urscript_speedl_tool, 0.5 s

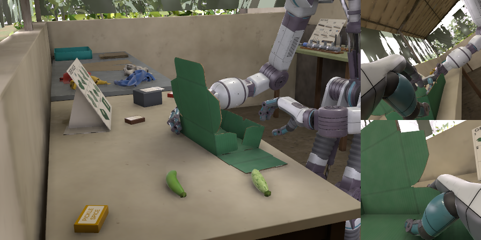R 13 490 1533, 12 54 -83, -85 -38 -37, 50, tips 41 27 152, 30 100 155, 6 94 155. L 304 407 1317, -45 68 58, 41 74 -54, 40, tips 22 -28 153, 30 -88 154, 5 -89 154. Base. Camera 1285, -1 28 96, 100 3 0

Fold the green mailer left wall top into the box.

speedl(in_tool([0.000, 0.000, 0.000, 0.00, 0.00, 0.00]), a=5) # right
rq_move(139) # right
set_thumb([0.000, 0.000, 0.000]) # right
set_index([0.000, 0.000, 0.000]) # right
set_middle([0.000, 0.000, 0.000]) # right
speedl(in_tool([-0.120, 0.145, -0.103, 0.22, 0.25, 0.19]), a=5) # left
rq_move(200) # left
set_thumb([-0.002, -0.007, 0.000]) # left
set_index([0.000, 0.011, 0.001]) # left
set_middle([0.000, 0.011, 0.001]) # left
set_base([0.000, 0.000, 0.000])
